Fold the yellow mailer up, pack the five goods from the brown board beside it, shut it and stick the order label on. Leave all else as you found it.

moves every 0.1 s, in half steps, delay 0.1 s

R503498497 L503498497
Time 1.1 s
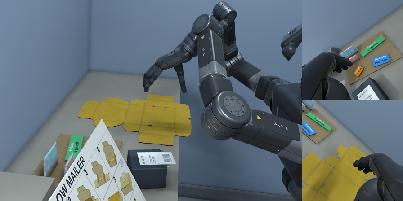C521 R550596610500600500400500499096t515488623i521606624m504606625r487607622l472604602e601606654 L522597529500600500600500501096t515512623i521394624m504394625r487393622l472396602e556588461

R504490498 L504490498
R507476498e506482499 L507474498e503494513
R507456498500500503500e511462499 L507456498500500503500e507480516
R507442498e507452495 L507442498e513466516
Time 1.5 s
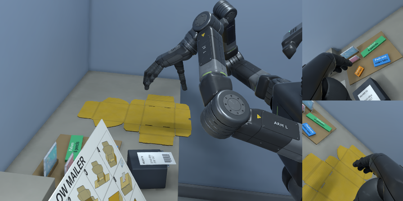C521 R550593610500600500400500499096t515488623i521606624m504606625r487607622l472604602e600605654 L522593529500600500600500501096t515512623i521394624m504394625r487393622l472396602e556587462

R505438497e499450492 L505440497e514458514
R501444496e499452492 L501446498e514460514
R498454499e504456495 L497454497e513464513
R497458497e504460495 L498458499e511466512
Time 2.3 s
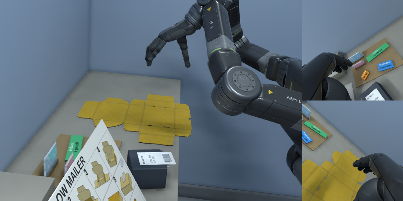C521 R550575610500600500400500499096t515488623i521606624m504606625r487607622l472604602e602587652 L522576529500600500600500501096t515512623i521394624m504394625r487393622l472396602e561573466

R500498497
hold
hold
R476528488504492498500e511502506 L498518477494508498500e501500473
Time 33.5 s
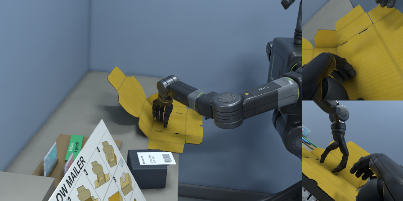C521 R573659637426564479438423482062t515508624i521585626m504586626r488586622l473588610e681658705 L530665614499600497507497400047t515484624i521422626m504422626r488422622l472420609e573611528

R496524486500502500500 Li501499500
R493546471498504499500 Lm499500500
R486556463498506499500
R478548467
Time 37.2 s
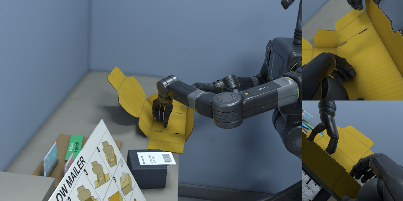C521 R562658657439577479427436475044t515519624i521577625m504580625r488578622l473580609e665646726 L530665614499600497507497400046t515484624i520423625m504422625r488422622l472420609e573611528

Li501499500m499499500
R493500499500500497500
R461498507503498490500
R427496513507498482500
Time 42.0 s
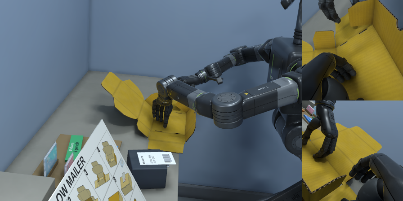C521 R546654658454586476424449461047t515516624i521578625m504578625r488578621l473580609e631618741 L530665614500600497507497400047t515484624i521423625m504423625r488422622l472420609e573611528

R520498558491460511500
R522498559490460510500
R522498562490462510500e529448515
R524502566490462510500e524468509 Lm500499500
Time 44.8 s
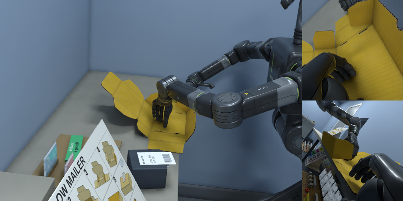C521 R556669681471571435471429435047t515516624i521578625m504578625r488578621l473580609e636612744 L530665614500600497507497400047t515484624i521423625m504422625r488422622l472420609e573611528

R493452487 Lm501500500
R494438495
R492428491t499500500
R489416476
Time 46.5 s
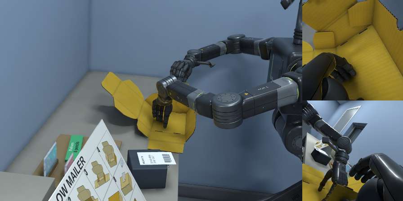C521 R546631649471571436471429435047t515516625i521578625m504578625r488578621l473580609e624603743 L530665614500600497507497400047t515484624i521422625m504422625r488422622l472420609e573611528

R550500492516518493500t500497500
R565500486519524489500t501494500i500505500m500505500r500505500l500505500
R550500486515522491500t501493500i500505500m500505500r500504500l501501501 Li500495501
R531504481510516490500t502493500l500501500
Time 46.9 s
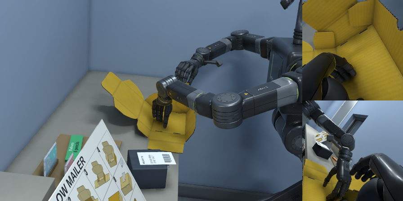C521 R553632648468577445462436433053t514513624i521581625m504581625r488582621l473585609e629596745 L530665614500600497507497400047t515484624i521422625m504422625r488422622l472420609e573611528

R521504481509514492500t500497500r500502500l500502500
R518506481510516490500t500497500i500504500m500504500r500504500l499505499 Lm501500500
R514510480513524484500t500498500r500504500
R506516477514528480500t500496500i500505500m500505500r500505500l500505499e438394453
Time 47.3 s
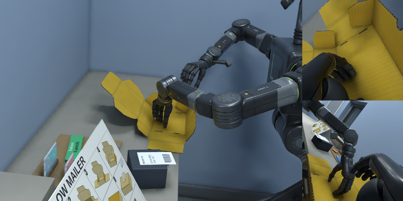C521 R559633645467582453451443434063t515507625i521586625m504585625r488586621l472588609e627581744 L530665614500600497507497400047t515484624i521422625m504422625r488422622l472420609e573611528

R501522473516532477500t500495500i500505500m500505500r500505500l500504499e428416439
R498526468516532477500r500504500l500504499e423438436
R498526465516532477500t500494500i500505500m500506500r500506500l500504498e422454432
R498524465513532477500i500504500e426472432
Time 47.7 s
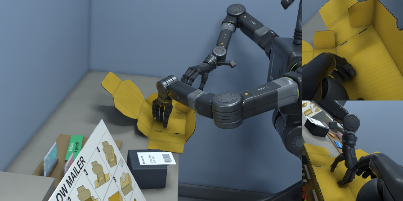C521 R560637641472590468430457442074t515502625i521592625m504591625r488592622l472594608e613564734 L530665614500600497507497400047t515484624i521422626m505422625r488422622l472420609e573611528

R496524466513530477500t500493500i500507500m500507500r500507500l500506497e432486435
R495528468513530477500t500496500i500504500m500504500r500504500l499506498e433498433 Li500496500
R494532469513530477500t500494500i500506500m500506500r500506500l499506497e436504433
R490538471510528475500l499506497e443520441
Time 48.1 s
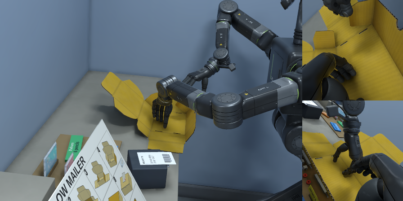C521 R560643634481596482414475456088t515495625i521599626m504598625r487599622l473596606e599560720 L530665613500600497507497400047t515484624i521422626m505422625r488422622l472420609e573611528

R486554473507522469500e450534454 Lm499500500
R483566476503518464500l500501499e456538456 L503506487494498501500m499499500e501490493
R481572479500518464500l500501500e460538460 L502474468497492500500
R484566485500514472500e468542469 L501454444505482504500t500502500i501496500m500498500r500498500l500498500
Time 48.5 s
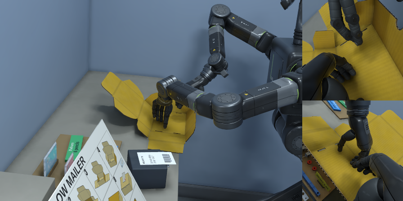C521 R558653629500599489405496470095t515492624i521602625m504602625r487603622l472602604e588566710 L530665613500600497507497400048t515484624i521420625m504422625r488422622l472420609e573611527

R493558489501508486500l501499501 L503456430517468511500i500501500
R500540497500498497500l500499500 L506474420524456514500t500503500m500498500r500497500l500497500
R501526506500484500500e502536517 L508488417527452514500
R500520516500472500500e512528530 L507490415530452514500t500503500i500499500m500498500r500498500l500498500
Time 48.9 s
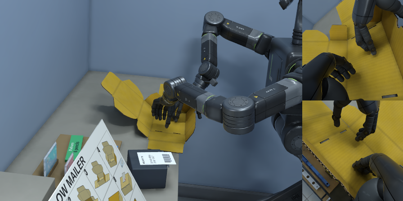C521 R555664627511599489403508476095t515491624i521602625m504601625r487603622l472601604e583573705 L530659601494600506527507404052t515486624i521418625m504420625r488420622l472418609e581608510

R498520519500464497500e515520533 L504494418530452514500i500499500
R494518521501460496500m501502501e514516527 L504496418530452514500t500503500i500498500m500497500r500497500l500497500
R494518521501458493500m501503502e514518527 L504496421530452514500
R496516520501460493500t499501500m501505502e512514520 L515496430527456514500
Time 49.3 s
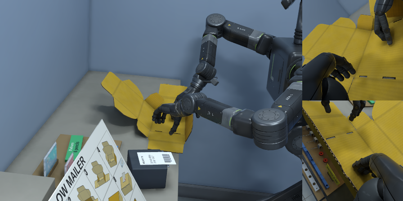C521 R555665630511599492411506456095t516491624i521602625m504599624r487603622l473598606e587577712 L530657584479595522555530422056t515489624i521418625m504418625r488418622l472415609e599610493

R498518519501464493500m501507502e509512515 L537500451521466515500i500499500
R499518517502466494500t498501500m501508502e505512509 L555502464519472515500
R499518517503468493500m500509502e502512507 L567506474516476515500e587526475
R500518516503470493500m500510502e500506500 L575506484513480516500e586518477
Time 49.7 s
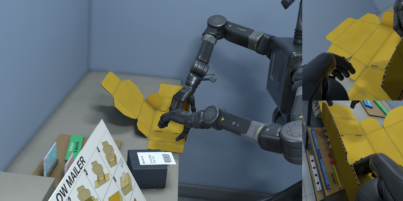C521 R553665633512599494425506435093t515492624i521602625m505598625r487603622l473598606e590579717 L537656573463588530568548444059t515490624i521416625m504416625r488416622l472414609e617614484

R499518514503472493500m500510501 L577506490512482517500e575508484
R500518510503480493500m500510501 L552504496508488512500
R501518506503490493500m500510500
Rm500510500 L497502500
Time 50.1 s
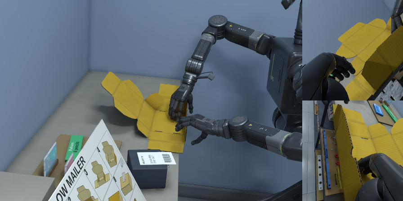C521 R552664635513599497437505423094t514492624i521602625m504600626r487603622l473598606e590579718 L551657571450581532568559457059t515490624i521416625m504416625r488416622l472414609e632616480

Rt500501500m501511500
hold
Rm501512499
Rt500502500
Rt501503500m500513499 L496502499
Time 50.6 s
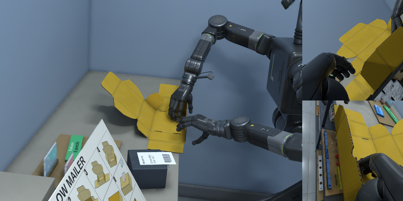C521 R552665635513599496438505422093t515493624i521602625m504600626r487603622l473598605e591579718 L551657571450581532568559457059t515490624i521416625m504416625r488416622l472414609e632617480

L493504499
Rm500512499
hold
hold
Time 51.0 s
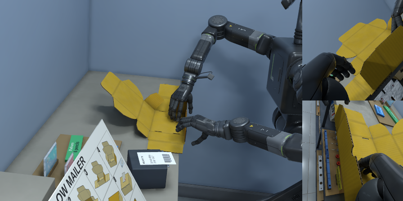C521 R552665635513599496438505422092t516496624i521602625m504604625r487603622l473598605e590579718 L550657570450581531568559457059t515490624i521416625m504416625r488416622l472414609e632617480

hold
Rm500506500
L498500512t500499500r500503500l500503500
Rm500505501 L498502534t501493500i500503500m500501500
Rm500504501 L496502556500498500500t500498500i500501500r500501500l500501500
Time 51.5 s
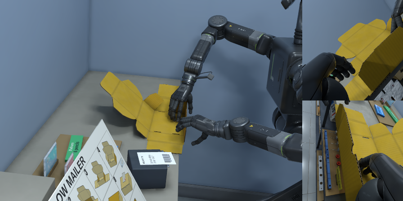C521 R552665635513599496438505422093t516496624i521602625m504606625r487603622l472599605e590579718 L550658571450581531568559457059t515490624i521416625m504416625r488416622l472414609e632617480

L491502565t500496500i500505500m500505500r500504500l500504500
Rt499500500m500503501 L478504559498498499500t500498500i500504500
L449504541498498496500t500498500i500501500m500500501
Rm499502501 L426504531495498491500t501486498i500506499m500502499
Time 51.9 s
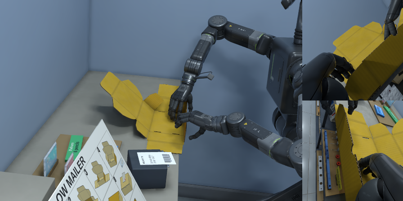C521 R552665635513599496438505422093t516496624i521602625m504606625r487603622l472599605e590579718 L549658583450581531569559458050t515485624i521420625m504420625r488420622l472419609e625628487

Rm499501501 L425504532489494481500t500499500i500501500m500501500r500501500l500501500
L439506541486490473500t500494500i500504500m500503500r500505500l500504500e403502553
Rm500500501 L456506544485486470500t499504501i500498501r500500499l501500500e407502561
Rm500499501 L469506545484484469500t500503500i500499500r500499500
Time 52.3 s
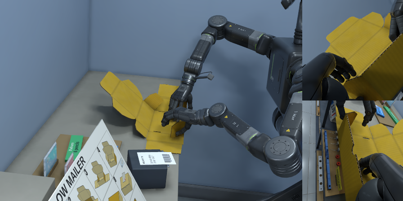C521 R552665635513599496438505422093t515496624i521602625m504605625r487603622l472599605e590579718 L536660589458588524577548457045t515482624i521423625m504421625r488423622l472421609e609631496

L474504545484486469500t500504500
Rm500498501 L475506547484488469500t501502500l500499500
Rm500498502 L477506548485488467500
Rm500497502 L489506545487492469500t502499500
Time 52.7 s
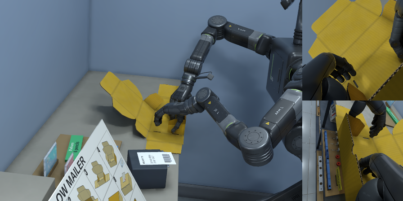C521 R552665635513599496438505422093t515496624i521602625m504605625r487603622l472599605e590579718 L530661597477597510589525461049t514486624i521422625m504423625r488422622l473420609e593631510

L511504540489496473500
Rm500497502 L530506530490498477500t502499500
Rm500496502 L536502519494498485500t501499500
L529502508496498492500t501499500
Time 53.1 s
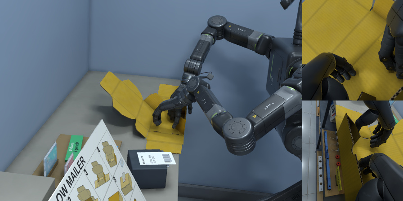C521 R552665635513599496438505422093t516496624i521602625m504605625r487603622l472599605e590579718 L532663605496600502593504463048t515485624i521422625m504423625r488422622l473420609e584630522

Rm499495502 L517500504t501499500
hold
Rm499494502
hold
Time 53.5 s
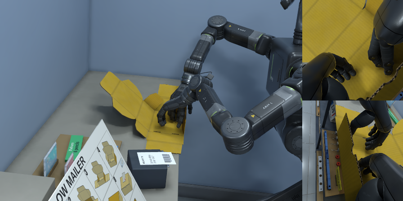C521 R552665635513599496438505422093t516496624i521602625m504605625r487603622l472600605e590579718 L537663606500600500593500464047t516484624i521422625m504423625r488422622l473420609e583631524

Rm499493502
Rl500502499
hold
Rm500492502
Lt500500501
Rm500491502 L503498500
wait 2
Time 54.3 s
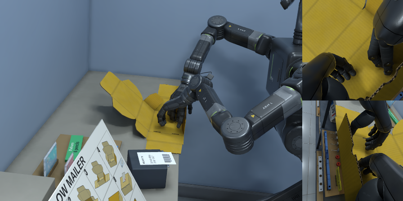C521 R552665635513599496438505422093t516495624i521602625m504604625r487603622l472601604e590579718 L537663606500600500593500464047t515484625i521422625m504423625r488422622l473420609e583631524

Rm500490502
Lt499501499
L500496500
L496460502
R508516506t500501500m499489503 L492416501t500502499m500499500r500499500l500499500e473458504
L486396489504502498500t500502500
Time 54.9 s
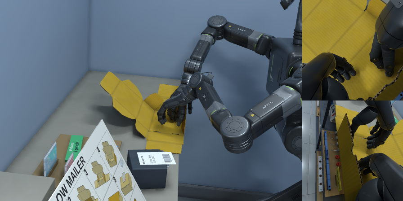C521 R552665634513599496438505422093t516495624i521602625m504604625r487603622l472601604e590579718 L536658607500600500593500464047t515484624i521422625m504423625r488422622l473420609e583630524

L482408468509504495500t500503500i500498500m500498500l500498500
Rm499489502 L477444433518508487500i500497500m500498500r500498500l500498500
L474476402526510480500i500498500
Rm500488502 L472498382532512477500t500502500i500497500m500497500r500497500l500497500
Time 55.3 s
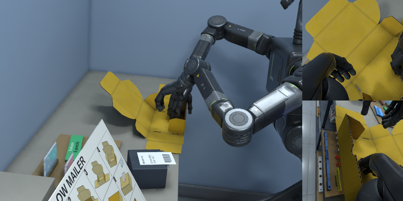C521 R552665635513599495438504421092t516496624i521602625m504604626r487603622l472601604e590579718 L532643598506599508592498461051t515486624i521420625m504420625r488420622l473418609e581622518

Rt499500500 L472502379533512478500i500499500m500498500l500498500
L467504388533510478500t501503500i500496500m500496500r500496500l500496500
L458508399532508477500l500498500
Rm500488501 L436520430524504473500i500498500
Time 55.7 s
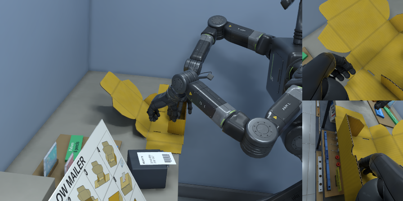C521 R552665634513599496438504422092t516496624i521602625m504603626r487603622l472601604e590579718 L527644575523593529588493453057t515489624i521417625m504417625r488417622l472414609e593621502

L414534464514498467500t500501500
L409540491505494468500
L419538501501494473500
L426532502500494477500
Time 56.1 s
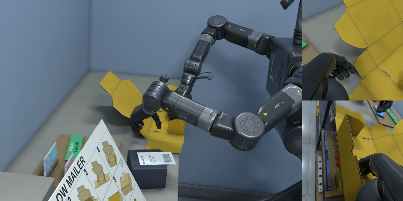C521 R551665634513599496438504421091t516496624i521602625m504602625r487603622l472601604e590579718 L511650568541583539586480452059t515490624i521416625m504416625r488415622l472414609e586621511

L438530507499494479500
L452532515501494480500
L476532527500496484500
L506522541
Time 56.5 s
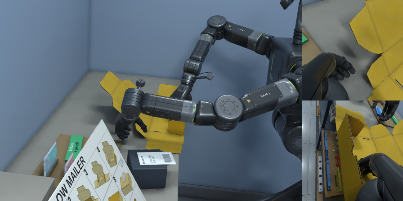C521 R551665634513599496438505421092t516496624i521602625m504602625r487603622l472601604e590579718 L500656570552574542583468455059t515490624i521416625m504416625r488415622l472414609e573614529

L528512545m500501500r500501500
Rm499489502 L537504540
L545496531502498504500t500498500i500501500r500502500l500502500e533534450
L558490514507498508500t500493500i500503500m500501500
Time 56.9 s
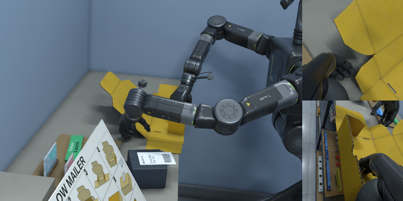C521 R551665634513599496438505421092t515496624i521602625m504602625r487603622l472601604e590579718 L505659578552574542583466455059t515490624i521416625m504417625r488416622l472414609e574618530

L570488503513502513500t500495500i500505500m500504500r500504500l500503500
L565486506519506521500i500502500m500501500r500505500l500505500
L555486521520508529500t500490499i500506500m500503500
L542490537519508534500t501478496i500511499m500505499
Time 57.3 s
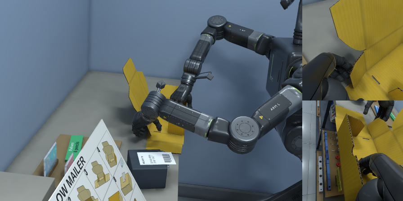C521 R551665634513599496438505421092t515496624i521602625m504602625r487603622l472601604e590579718 L517657580544576548585481452051t515485624i521419625m504419625r488420622l472419610e585626516

L529494550514506537500t501479496i500512499
L518498558504502537500t503472491i500518497m500512498r500503500l500502500
L512500561491498534500t501485495m500510498r500508500l500508500
L515500564479492526500t501484494i500513497m500512498r500511500l500510500
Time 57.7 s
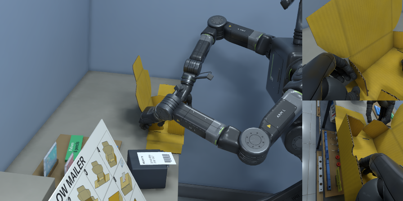C521 R551665634513599496438505421091t515496624i521602625m504602625r487603622l472601604e590579718 L521656589526582551586505449011t517457618i520435623m504428624r488423622l472421610e593633511

Rm500489503 L520498565471486523500t501490497i500510498m501509499r500509500l500509500
L519498562468484518500t501492498m501507499
L513502554466482516500t500496500i500506499m500504500
L500508541465482515500t498522508i500493503m500495504
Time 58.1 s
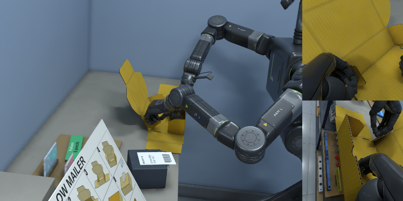C521 R552665634513599496438504421091t515496624i521602625m504602626r487603622l472601604e590579718 L524657601509593536589509455000t517449617i521441623m505440622r488433622l472431610e592633513

L489512530466482516500i500493502m499492504
Rm500490501 L482518522469486513500m500491504
L482516516477490510500
Rm500491501 L488510508486496504500
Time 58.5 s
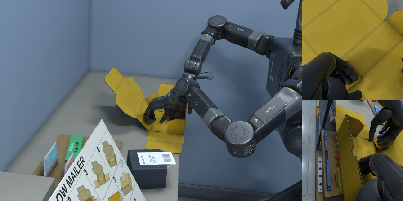C521 R551665634513599496438504421091t515496624i521602625m504602626r487603622l472601604e590579718 L521660606496599515593509463021t515470624i521435625m504433626r488433622l472432610e586634522

Lt500501500
Rm500491502
hold
Lm500499500
Lm500500499
L500494500
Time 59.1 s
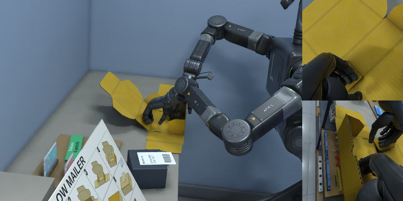C521 R551665634513599496438504422091t515496624i521602625m504602625r487603622l472601604e590579718 L520661606495599511593509464023t515471624i521434625m504432626r488433622l472432610e584633525

L506458499m499501499
L513418497500502500500t500502500i500499500m499499500r500499500l500499500
L511410493499516502500m500501500
L506432487496534502500t500503500i500497500m501499500r500498500l500497500
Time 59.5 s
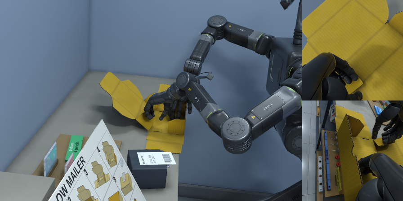C521 R551665634513599496438505422091t515496624i521602625m504602625r487603622l472601604e590579718 L521653606495599511593509463023t515472624i521434625m503433625r488433622l472432610e583631525

L500458484495554503500m501499500r500498500
L495476483493566505500t500502500i500498500m500498500r500498500
L493484484493572505500t500502500i500498500m500497500r500498500l500498500
Rm500492501 L491486482492574504500t500502500i500498500r500498500
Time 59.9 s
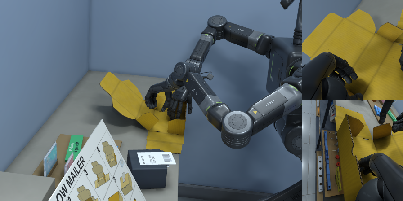C521 R551665634513599496438505422091t515496624i521602625m504602625r487603622l472601604e590579718 L522644603496600509576509435028t515475624i521432625m504432625r488431622l472429610e581624520

L493488484492574504500t500503500i500497500m500497500r500497500l500497500
L494488482493574505500
Rm500492502 L494488482493574505500t500504500i500496500m500497500r500496500l500496500
L492488481492574504500t500502500i500498500m500498500r500498500l500498500
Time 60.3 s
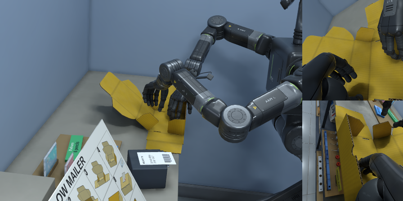C521 R551665634513599496438505422091t515496624i521602625m504602625r487603622l472601604e590579718 L520641599497600505534506406034t515477624i521429625m504429625r488428622l472426610e578619521

L493488484491574505500t500504500i500496500m500496500r500496500l500496500
L493488484493570505500
L496492489495548503500
Rt501500500 L499496494
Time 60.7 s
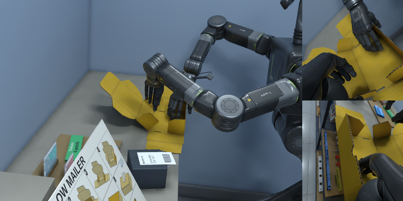C521 R551665634513599496438505422091t516496624i521602625m504602625r487603622l472601604e590579718 L518639595496600502484501401041t515481624i521425625m504425625r488424622l472422610e573613529

hold
Rt500500501
Rt499500500
Rm499492503
L497524503
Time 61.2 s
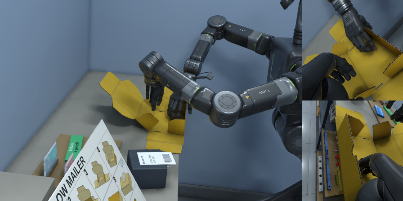C521 R551665635513599496438505422092t516495624i521602625m504602625r487603622l472601604e590579718 L518639594495600501475500403043t515482624i521424625m504424625r488423622l472422610e572612531

L497564507500500497500t500499500m500501500r500501500l500499500
Rt499500500 L495586509499502494500t500498500r500503500l500503500
L497574507t501493500i500503500m500502500r500506500l500506500e504524511
L497544503t500497500m500503500r500503500l500501500
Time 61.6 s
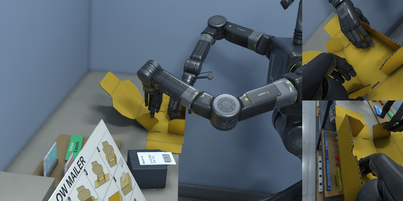C521 R552665634513599496438504421091t516496624i521602625m504602626r487603622l472601604e590579718 L517649595497600501475500403042t515481624i521424625m504425625r488424622l472422610e572616533

L500518500t500496500i500505500m500505500r500506500l500503500
Rm500493501 Lt500497500i500505500m500505500r500506500l500504500
L503498500m500505500l500503499
Lt500496500i500504500m500505500r500506500l501504500
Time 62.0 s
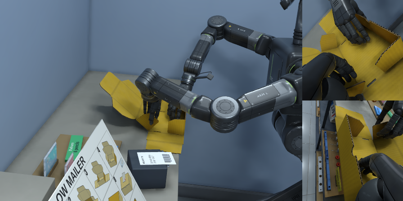C521 R551665634513599496438504421092t516495624i521602625m504602626r487603622l472601604e590579718 L517655596498600501475500403032t515476624i521429625m504429625r488431622l472427610e573617533

Lt500496500i500504500m500505500r500506500l500505500
Rt499501500 Li500504500m500505500r500506500
Lt500496500i500504500m500505500r500506499l500505500
Lt500496500i500505500m500505500r500506499l500506500
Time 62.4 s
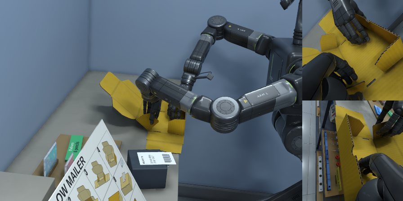C521 R551665634513599496438505422092t516495624i521602625m504602625r487603622l472601604e590579718 L517655596497600501475500403023t515472624i521434625m504435625r488438622l472432610e573618533

Rt499500500 Lt500496500m500505500r500506500l500506500
Rm499493502 Lt500496500i500505500m500505500l500506500
Lt500496500i500505500m500505500r500505500l501506500
Lt500496500i500505500m500505500l501506500
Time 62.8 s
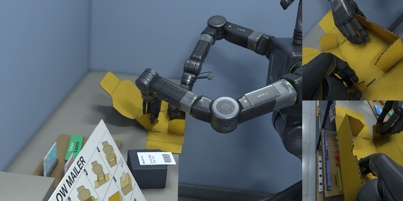C521 R551665634513599496438505422091t515496624i521602625m504602625r487603622l472601604e590579718 L517655596497600501475500403013t515468624i521439625m504441626r488445622l472439610e573618533

Lt499496500i500505500m500506500l500506500
Lt499495500i500505500m500505500
Lt500495500i500505500
Lt500498499i500502499m500501499r500502500l500503500
